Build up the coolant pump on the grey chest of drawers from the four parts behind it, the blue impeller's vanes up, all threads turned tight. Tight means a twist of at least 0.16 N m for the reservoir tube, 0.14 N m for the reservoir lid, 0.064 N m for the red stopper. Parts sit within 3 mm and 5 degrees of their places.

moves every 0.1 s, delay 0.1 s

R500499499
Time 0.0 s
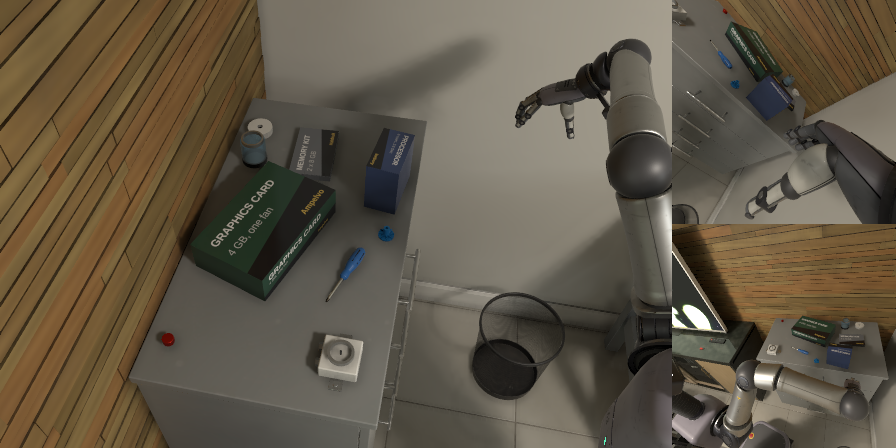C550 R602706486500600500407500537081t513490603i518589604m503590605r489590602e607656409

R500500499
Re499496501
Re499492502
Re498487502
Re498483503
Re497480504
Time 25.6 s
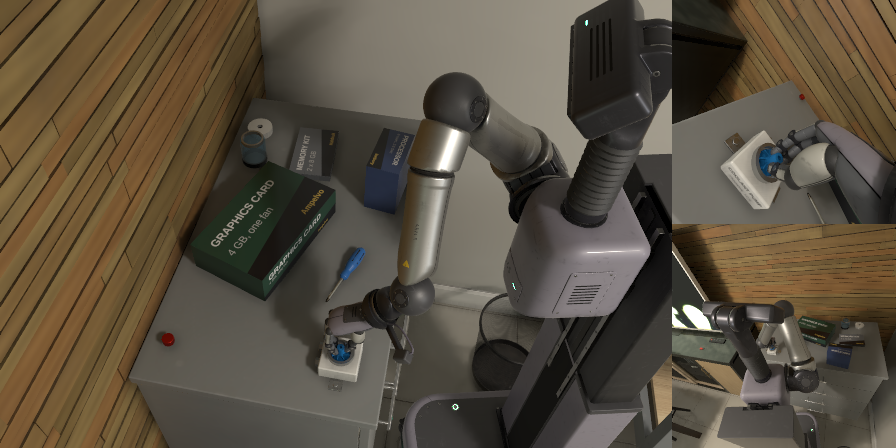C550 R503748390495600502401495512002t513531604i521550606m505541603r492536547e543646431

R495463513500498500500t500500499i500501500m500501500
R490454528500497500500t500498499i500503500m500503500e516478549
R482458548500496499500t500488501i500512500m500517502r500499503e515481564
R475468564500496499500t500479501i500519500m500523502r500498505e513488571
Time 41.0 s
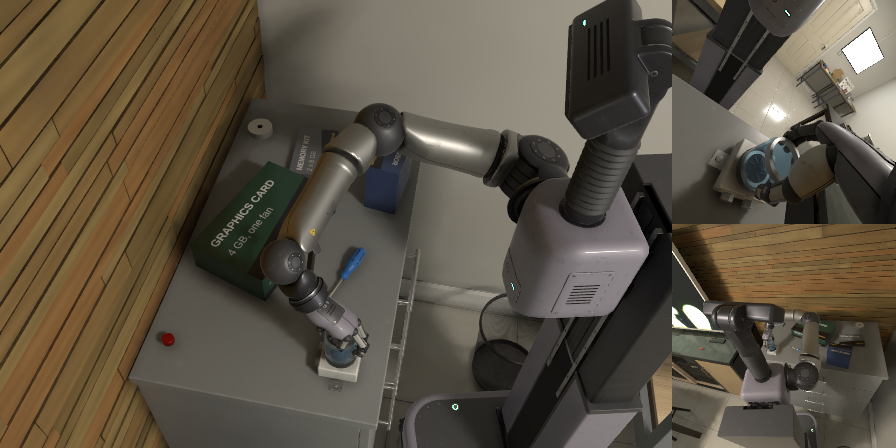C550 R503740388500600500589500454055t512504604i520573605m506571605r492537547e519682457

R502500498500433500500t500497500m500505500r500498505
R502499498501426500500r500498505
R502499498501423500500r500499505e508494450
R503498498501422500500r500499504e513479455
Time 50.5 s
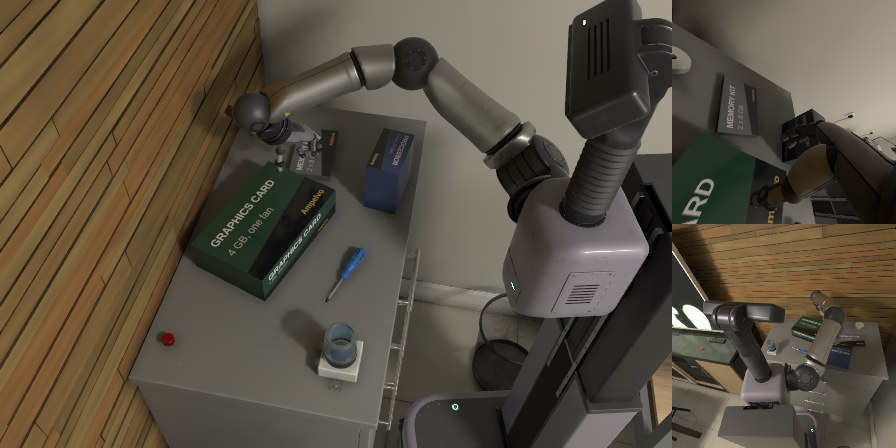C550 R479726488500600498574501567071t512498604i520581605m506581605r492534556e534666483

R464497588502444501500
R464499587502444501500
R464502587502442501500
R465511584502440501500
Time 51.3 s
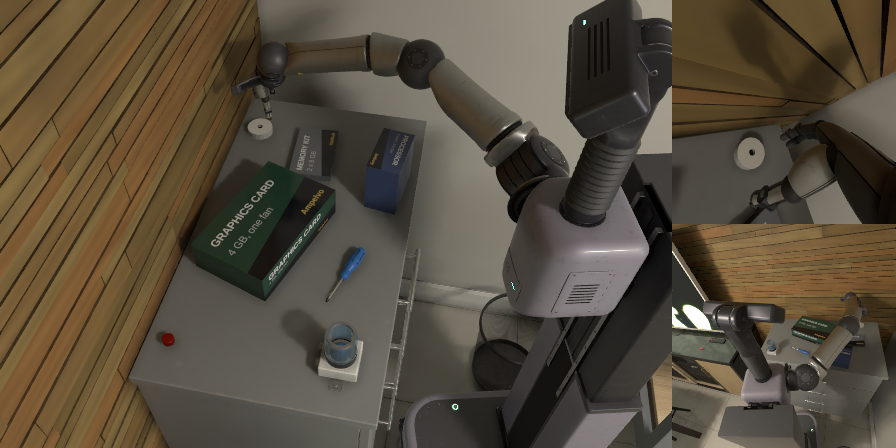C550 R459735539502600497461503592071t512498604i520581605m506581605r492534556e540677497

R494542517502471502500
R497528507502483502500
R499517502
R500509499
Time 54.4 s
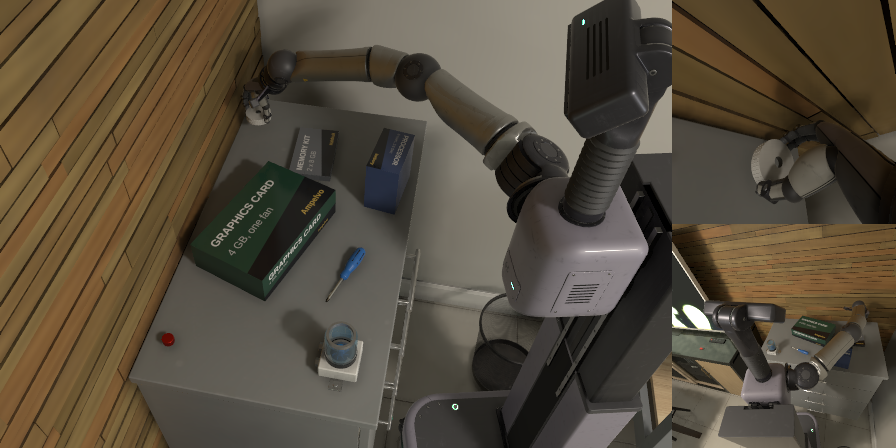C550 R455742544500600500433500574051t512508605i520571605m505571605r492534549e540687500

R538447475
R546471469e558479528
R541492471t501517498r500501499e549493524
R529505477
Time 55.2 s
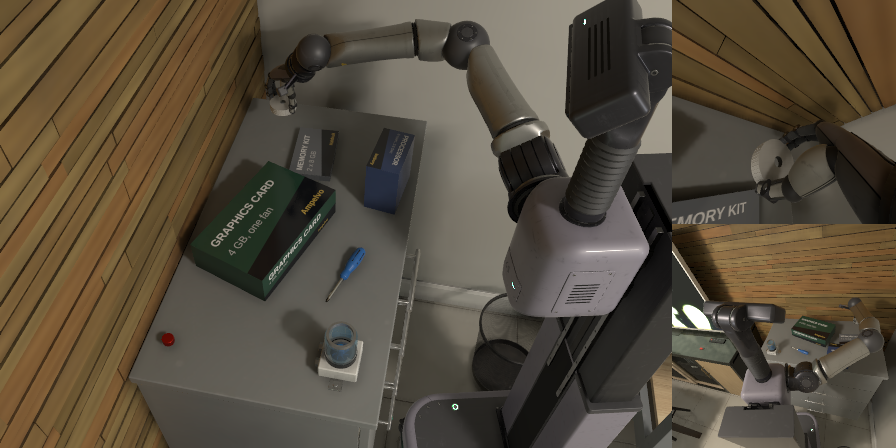C550 R471728533500600500433500574051t513508605i520571606m505571605r492536547e562676511

hold
hold
hold
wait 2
B500503505
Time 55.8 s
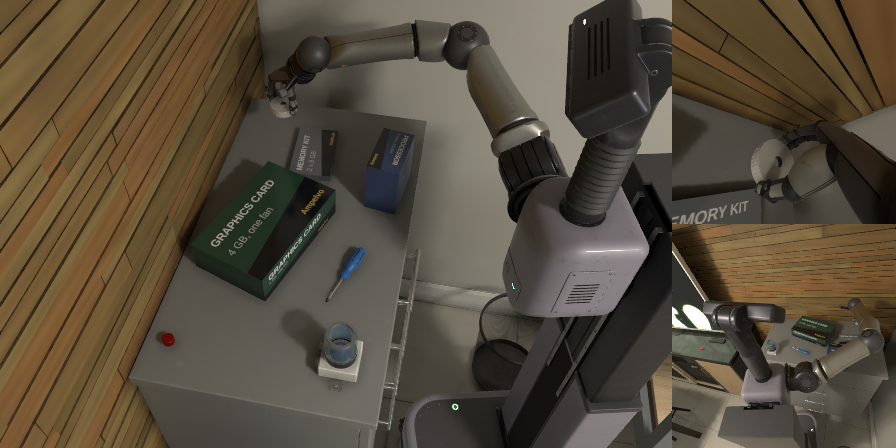C550 R471729533500600500433500574051t513508605i520571606m505571605r492536547e562677511

B499511520
B497522538
B495530550
B495531551
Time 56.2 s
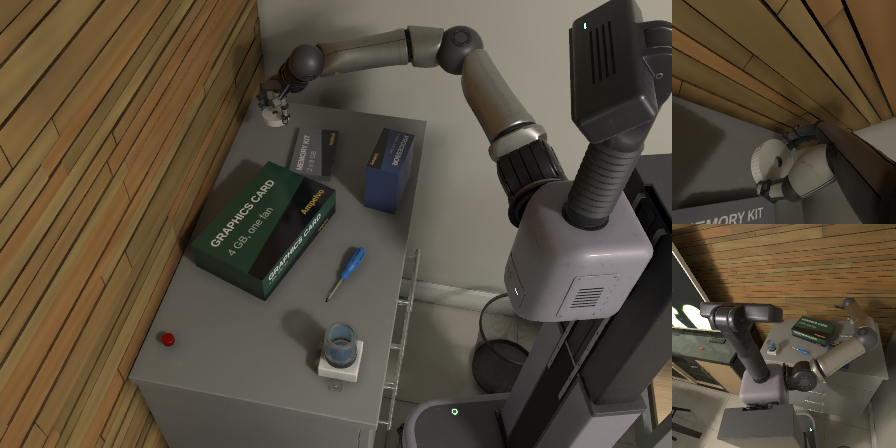C550 R465730521500600499429500570051t513508605i520571606m505571605r492536547e558677504

B496525543
B498515526
hold
hold
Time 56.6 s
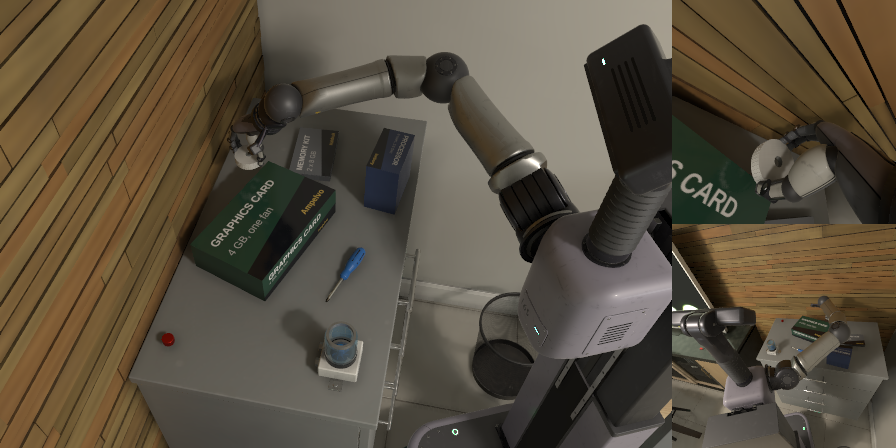C550 R455729490500600501421500561051t513508605i520571606m505571605r492536547e549677487

hold
R501498498
hold
hold
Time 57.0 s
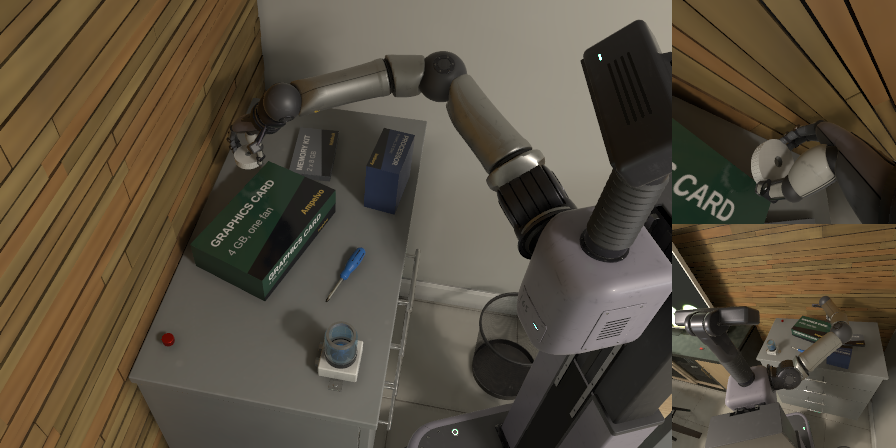C550 R455729492500600500421500561051t513508605i520571606m505571605r492536547e549677487

hold
hold
R503490494500494500500
R507481485500489500500
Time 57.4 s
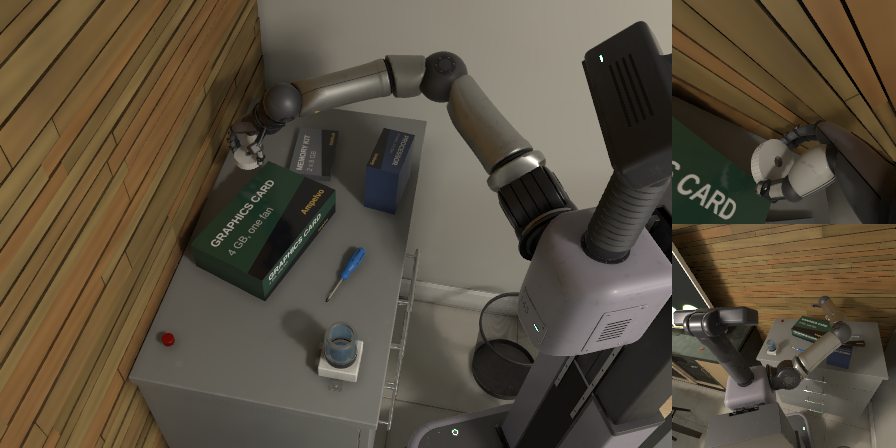C550 R455729492500600500421500561051t513508605i520571606m505571605r492536547e549677487

R517476466500482500500
R526478447500478500500e519521517
R534484431500476500500e518531518
R538488423500477500500e513535515
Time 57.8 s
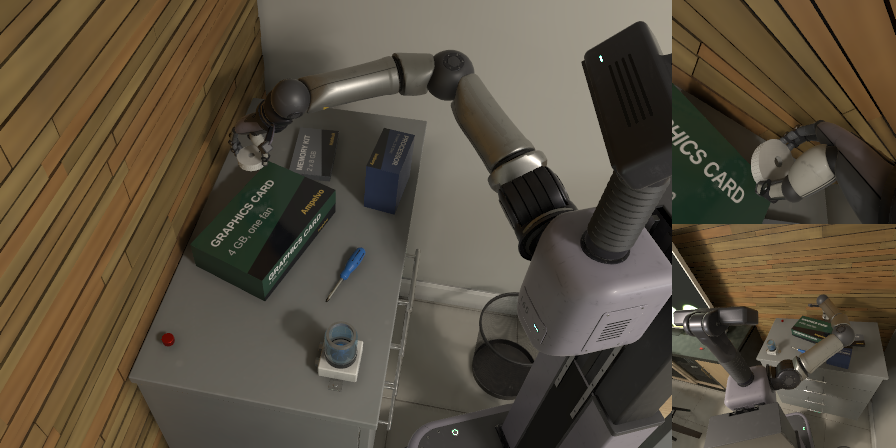C550 R459724483500600500412500548051t513508605i520571606m505571605r492536547e553678490

R540491419500478501500
R541494418500479501500
R542497417500478500500
R542499416500477500500
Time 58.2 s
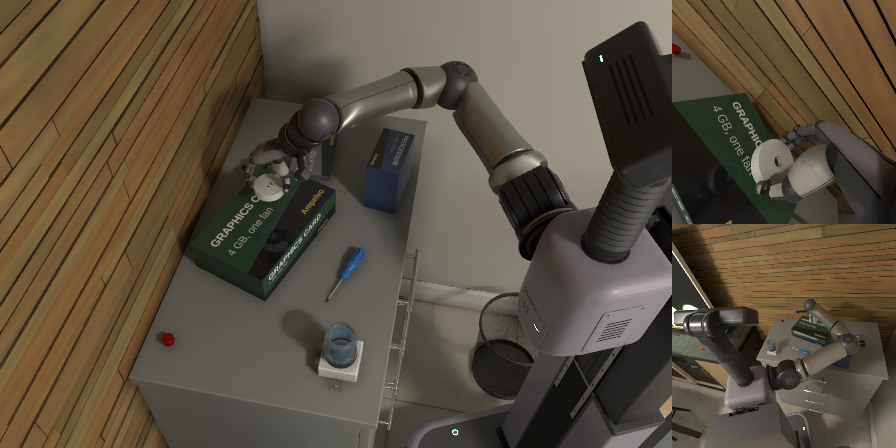C550 R470721459500600500403499525051t513508605i520571606m505571605r492536547e556687494

R542500415500474499500
R542500415500470499500t500517498i499490499
R542500415500465499500
R542500415499460499500
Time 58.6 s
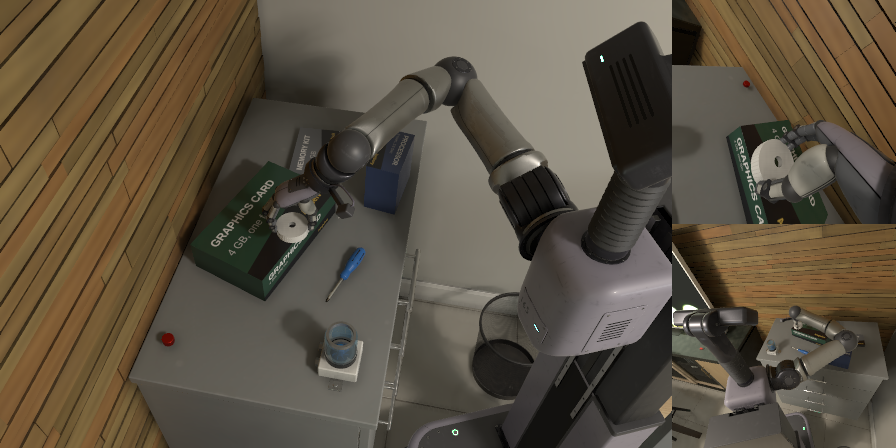C550 R482720433499600501400499499051t513508605i520571606m505571605r492536547e554682492

R542501415499454499500
R541503416499448499500
R538508422499445499500t501515499i499492499m500493499e474483474
R533514432499446499500
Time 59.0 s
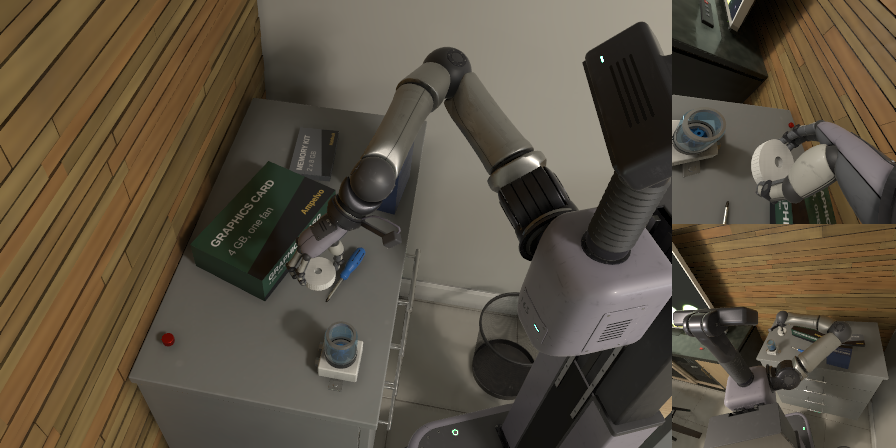C550 R495721407500600501411500454051t512508605i520570606m505571605r492536547e549673485

R523518452499457500500
R514519471499470500500
R507516486499483500500
R503511494
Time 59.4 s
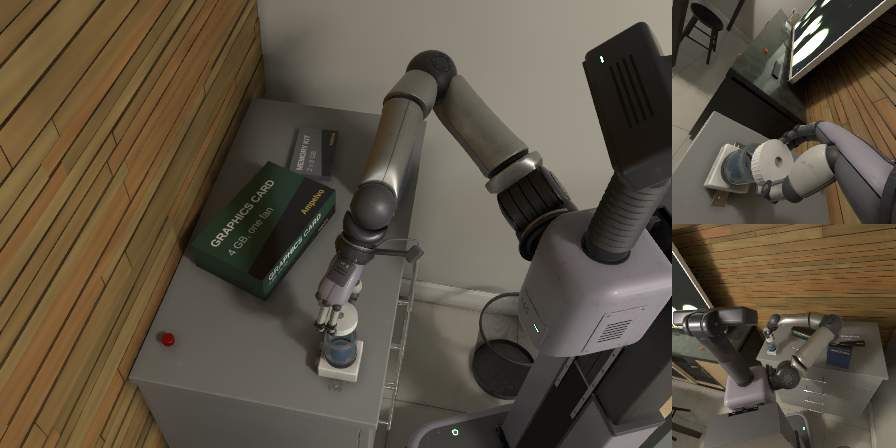C550 R503725390500600501444500417051t512507605i520571605m505571605r492536547e542671479

R501506497
hold
hold
hold
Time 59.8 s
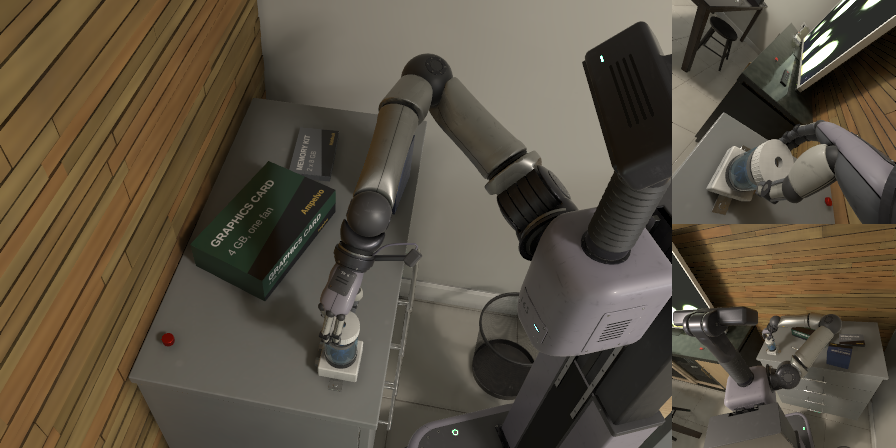C550 R503728389500600500450500414051t512507605i520571605m505571605r492536547e540672478

Rt502515499
hold
hold
hold
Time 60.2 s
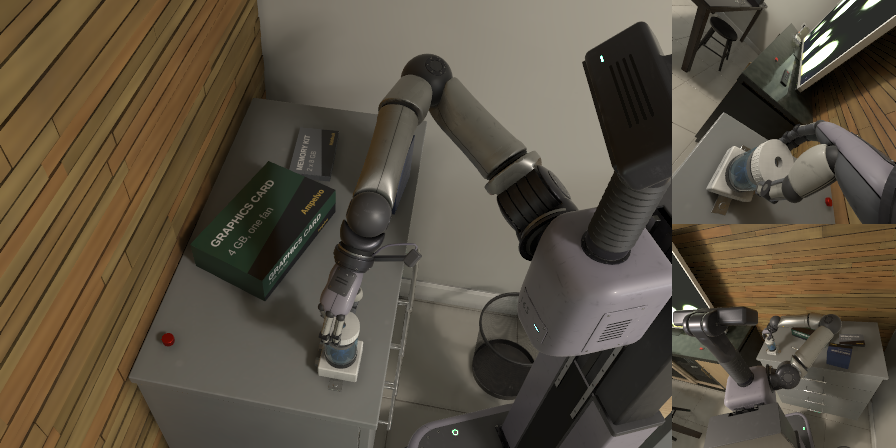C550 R503728389500600500450500414051t512507605i520571605m505571605r492536547e540672478

hold
R500500499t502517498i499491499
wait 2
R500500498t501515499
R500501497t501513499i499492500m500494499
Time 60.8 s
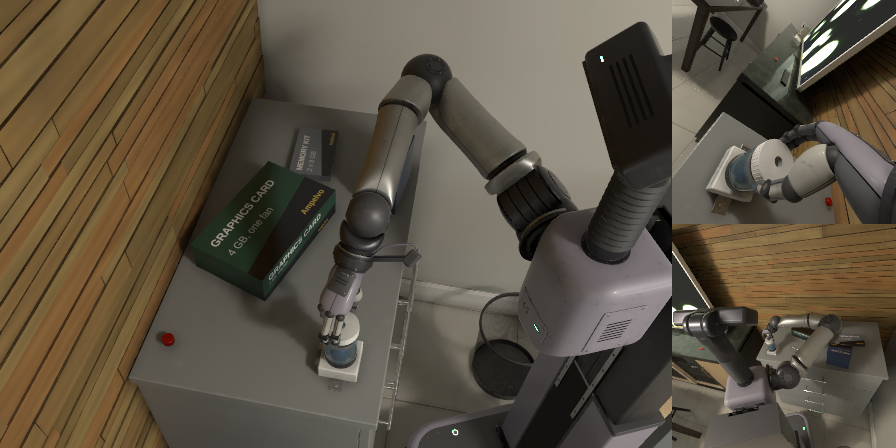C550 R503729389500600500450500414051t513508605i520571605m505571605r492536547e540672478

R500502497
R500504498t501512499i499493500
R500505499t501514499i499492499
R500505499
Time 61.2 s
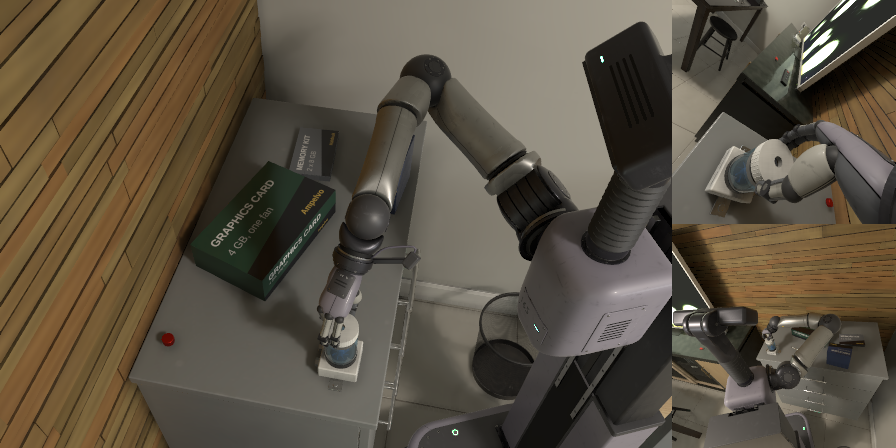C550 R503729388500600500450500414052t513507605i520571605m505571605r492536547e539672478

R501505499t500515498
R501506499t500515499
R501506499t500514499
R501506499t501513499
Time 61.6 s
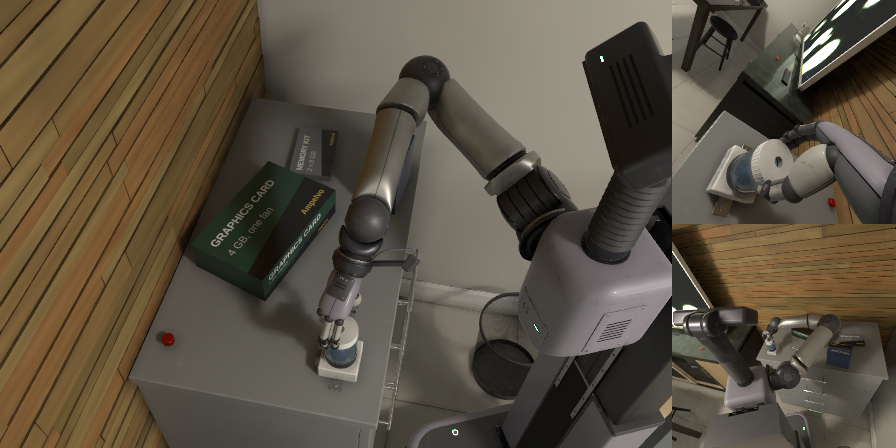C550 R503731388500600500450500414051t513507605i520571605m505571605r492536547e539672477

R501504499t501512499i499493500m500495499
hold
hold
R500500499
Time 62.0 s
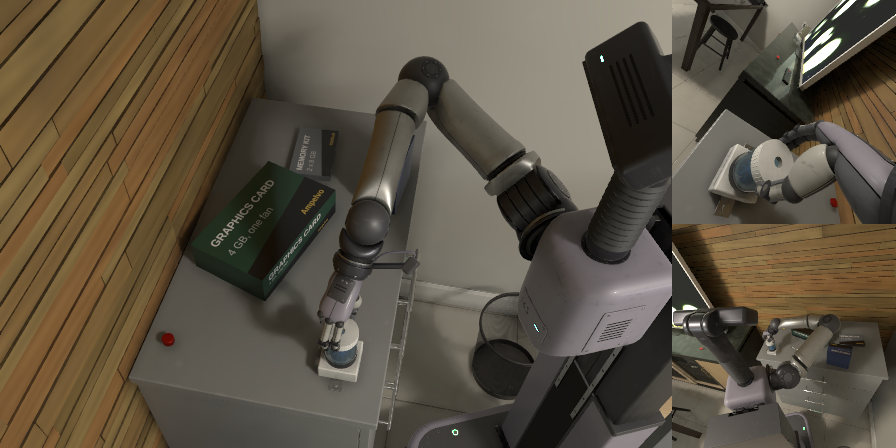C550 R503733389500600500450500414052t513507604i520571605m505571605r492536547e539672477

hold
hold
Rt501514499
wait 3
R500501499500511500500
R500501498500524499500
R500501498500540499500e495487487
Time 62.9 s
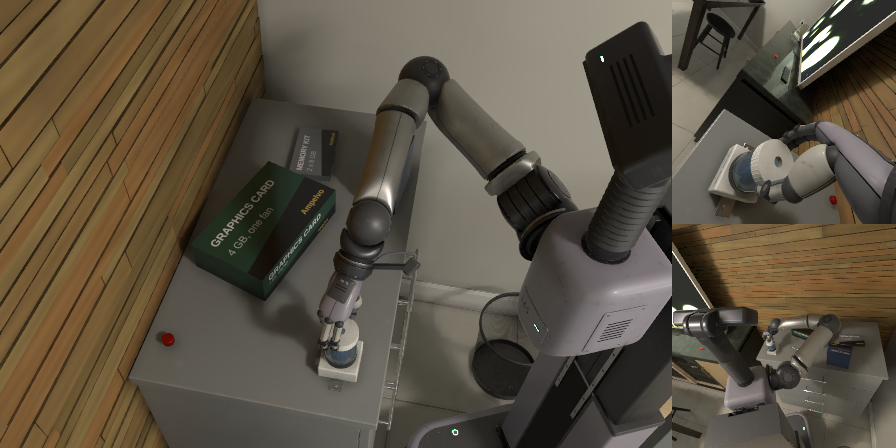C550 R503733389500600500445500416052t513507604i520571605m505571605r492536547e539672477

R499501498500551500500
R499500498500561500500
R499500498500570500500e480473450
R498500498500575501500
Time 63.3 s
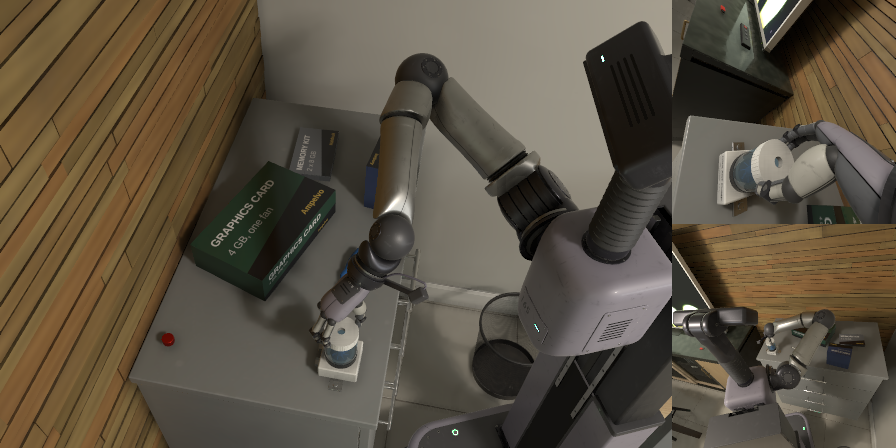C550 R503733388501600500410501456052t512507604i520571605m505571605r492536547e537667472

R498500499500578501500
R498500499501579501500
R499500499501580501500
R499500499501580500500
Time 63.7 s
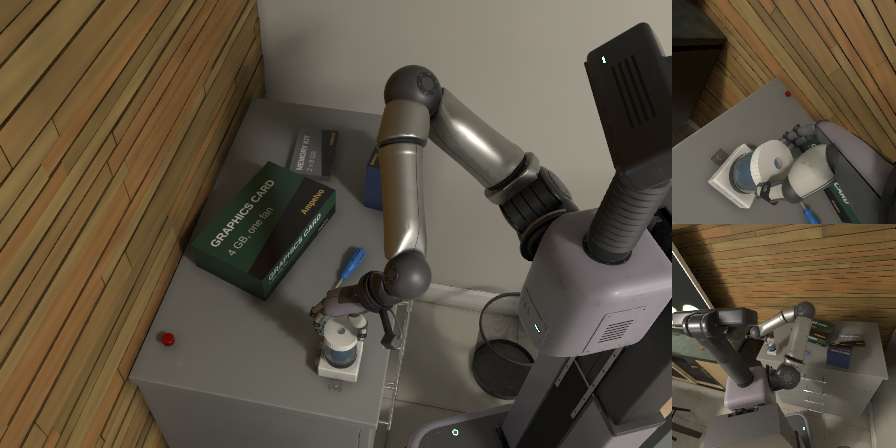C550 R502733388501600499407501537051t512506604i520570605m505570605r492536547e530659452

R499500499501580500500
R500501500501580500500
R500501500501580499500
R501500500500580499500
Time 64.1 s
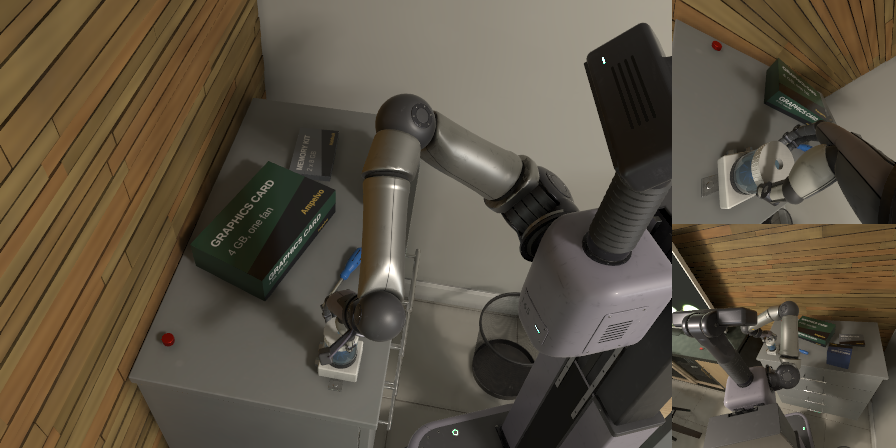C550 R502733389499600499467500594051t511506604i520569605m505570605r492536547e526659434

R501500500500580499500t504514499m501496500
R501501500500580499500
R501501499500580499500
R501501499500580499500t504511500i499495500
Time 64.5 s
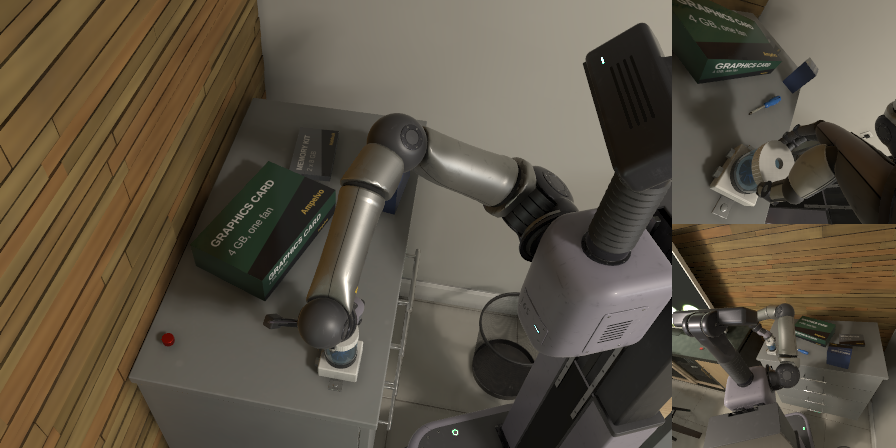C550 R502733389499600500550501587051t512507604i520570605m506571605r492536547e523663429

R500501500499580499500m500496500
R500501499499580499500t503510500e497512542
R500501499499580500500t502512500i498493500m500495500e498521558
R500501499499581500500t502514499i499492500m500493500e502526569
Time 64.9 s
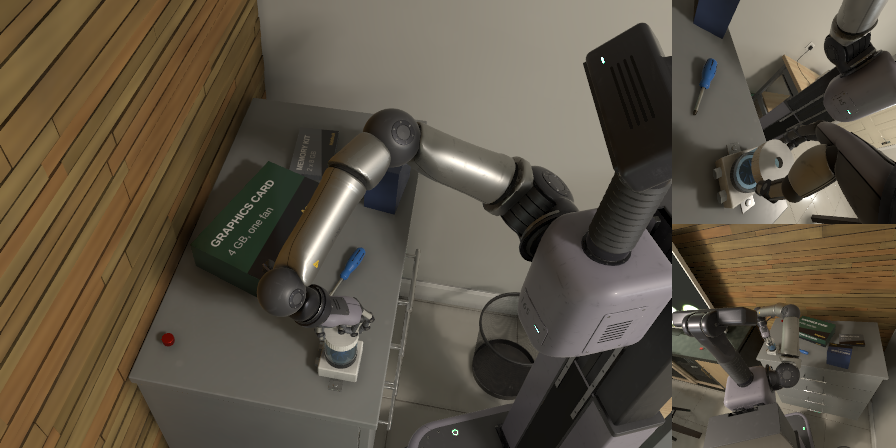C550 R502733389499600500598501520051t513508605i520571605m506572605r492536547e522666435

R500501500499581499500t501516498i499490499m500492499
R500501499499581499500e520514569
R501501499499581499500m500491499
R500501498499581500500t501514498i499491499m500492499
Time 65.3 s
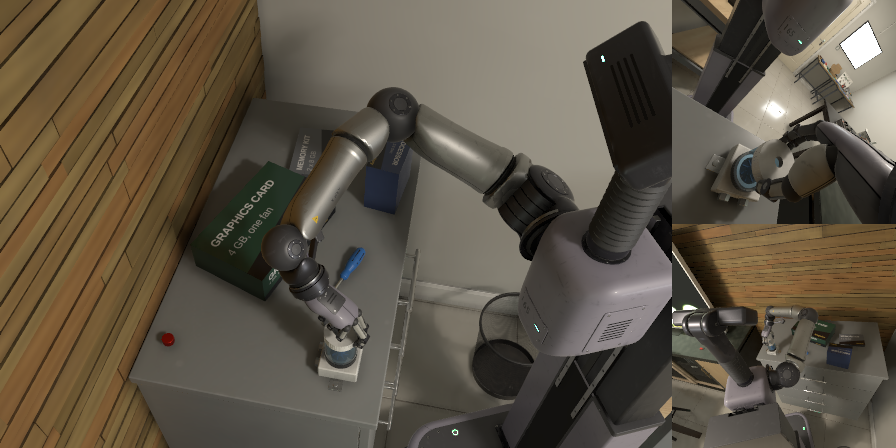C550 R503733389499600501579501439050t514509605i520571605m506572605r492536547e524672455

R500501498498580500500t501512499i499492500m500494500
R500501497498579501500t501510499
R501501496498576501500t500508500i498493500m500495500
R501501496498571500500t499508500e545418461
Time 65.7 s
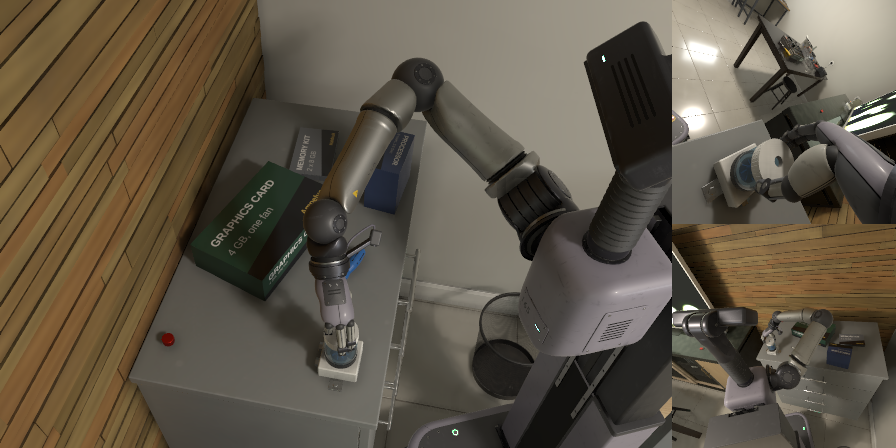C550 R503733389499600502505502400051t515508605i520571605m506572605r492536547e534668470

R501500497498562499500t499511500i499493500e548408427
R499500500498550500500t500508500i500497500m500498500
Rt503503500i501502500m500501500
R498500502500512502500t504500500i501504500m500503500
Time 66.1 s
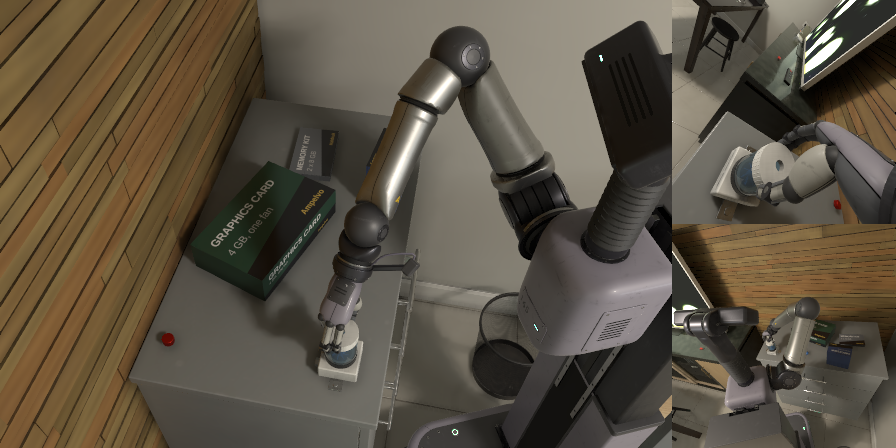C550 R503733388501600500445501416051t510505605i519568605m505570605r492536547e547643455

R498500502500493501500t504499500i500505500m500504500
R499501501500475500500t502497500i500505500m500505500e479532543
R499501500500454500500t501495500i500507500m500506500r500499501
R499500501500438501500t499495500i500505500r500499504e457579561
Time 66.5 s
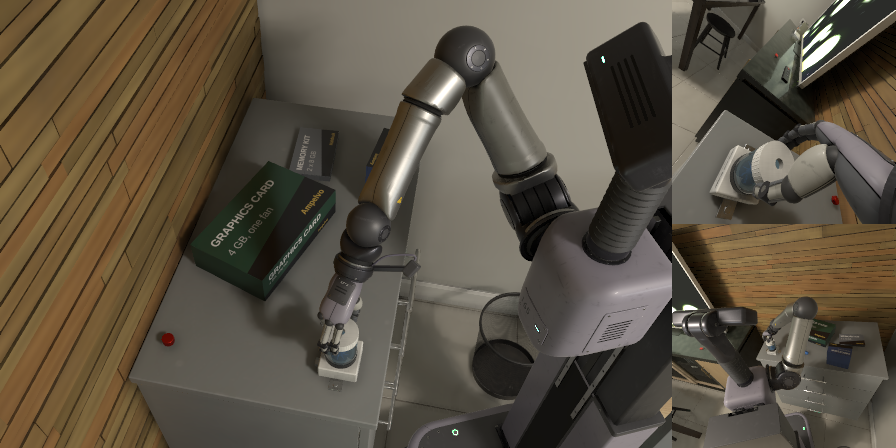C550 R503733388501600500452500412059t514503605i520574605m505575605r492536547e548642453

R498499503500428501500t499497500r500500505
R497498504499424501500r500500506
R499498503499422500500r500499504
R500498501499421499500t499501500r500499503
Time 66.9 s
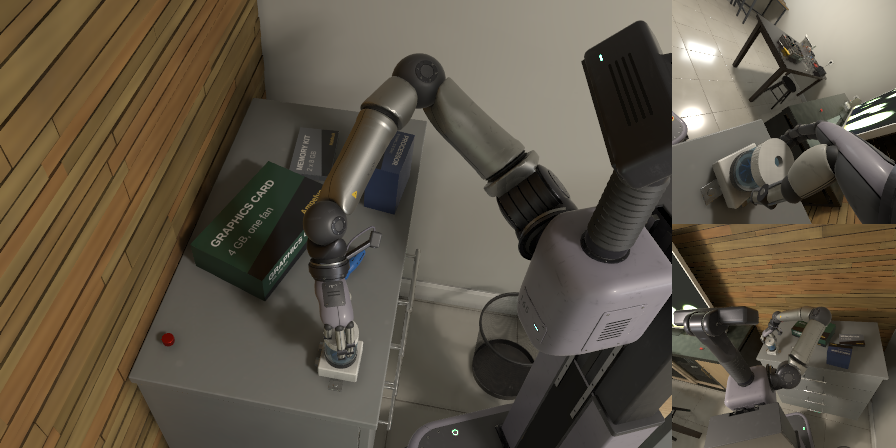C550 R502734389499600502525502403067t513499605i520578605m505579605r492535553e535664468

R501499500499421499500r500499502
R501499499499420499500
R501499499499420499500
R501499499500420499500
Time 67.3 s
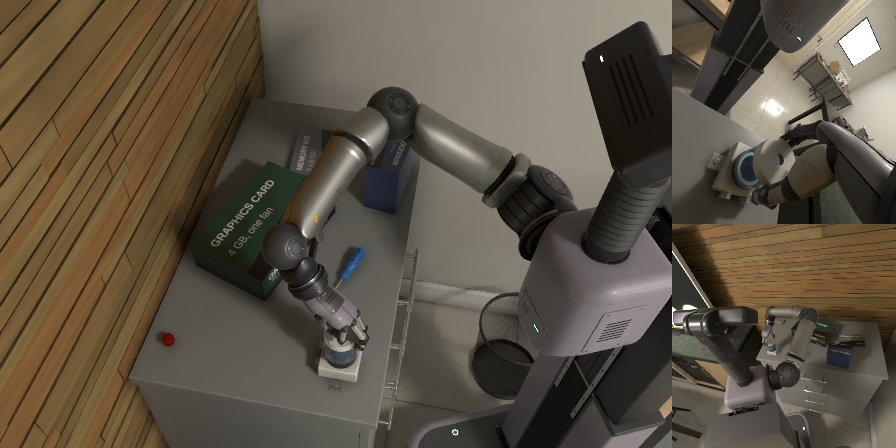C550 R502733389499600500589501455066t513500605i520578605m505579605r492534555e524672456

R501499499501421499500
R501498499501421499500
R501498498501421499500e499492460
R501498498501421500500e509473462
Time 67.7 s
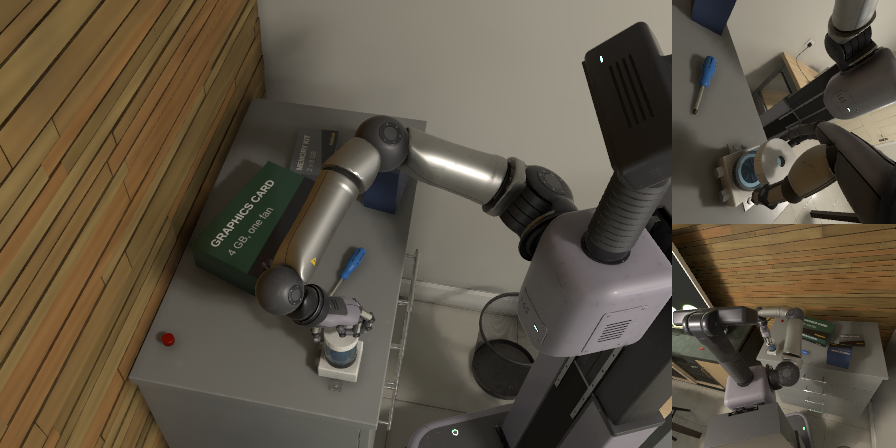C550 R502734389499600499592501538066t513500605i520578605m505579605r492534555e519674440

R501498498501421500500e518460465
R502499499501421500500e521458476
R501499500501421500500
R501499500501421500500
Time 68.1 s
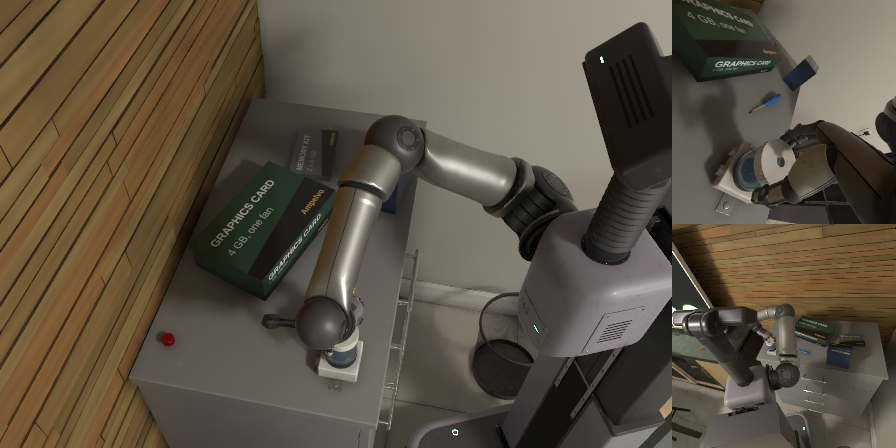C550 R502733388499600499532501595066t513500605i520578605m505579605r492534555e522664429

R501499500501421500500
R501499499501421500500
R502499498501421500500
R502499498501421500500
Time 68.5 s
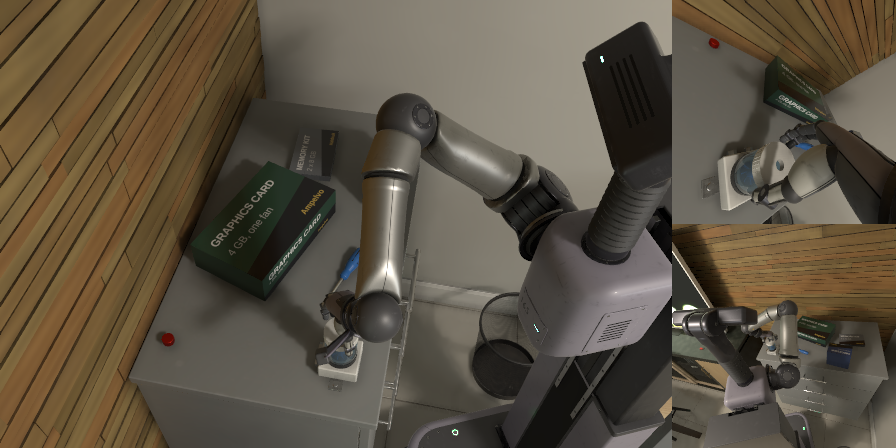C550 R502733389500600499450501586066t513500605i520578605m505579605r492534555e527657433

R503498498501421501500
R503499499500421501500
R503499499500421501500
R503499499500422501500
